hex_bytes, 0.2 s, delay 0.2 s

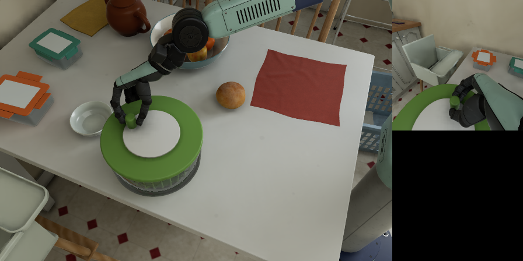R -158 588 449, -12 83 -54, -97 2 25, 21, tips 14 27 124, 23 64 125, 5 64 125, -10 43 56, -22 42 51. Camera 758, -1 82 58, 100 2 0

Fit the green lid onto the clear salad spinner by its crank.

8037D5800800800800BFB800800800800800800800800800800800800800800800
